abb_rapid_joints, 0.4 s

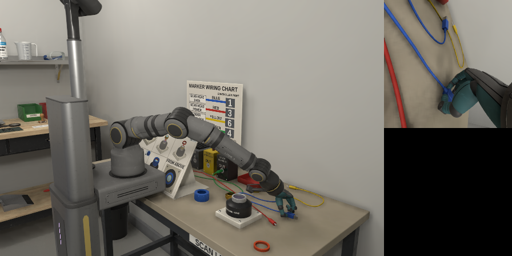R joints 76 69 28 63 4 19 -83, 419 -507 1, -2 -37 -93, 100 -2 -2, 5, tips 14 26 91, 15 51 92, 5 36 62. Torso joints 595. Base. Camera -476 -1052 531, 62 76 -21, 77 -64 0
MoveAbsJ [75.6,68.6,28.1,63.2,4.4,18.8,-82.5], vmax, fine, tool0;
g_MoveTo 4.7;
Set_thumb [14.5,26.1,91.0];
Set_index [15.0,50.5,92.0];
Set_middle [5.4,36.3,62.1];
Set_torso [595.3];
Set_base [0.0,0.0,0.0];

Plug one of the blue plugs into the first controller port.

MoveAbsJ [75.8,64.5,27.7,65.2,4.7,20.5,-80.9], vmax, fine, tool0;
g_MoveTo 0.0;
Set_thumb [17.6,44.8,78.6];
Set_index [19.3,31.9,78.7];
Set_middle [5.4,36.3,59.1];
Set_base [0.0,-0.1,0.0];
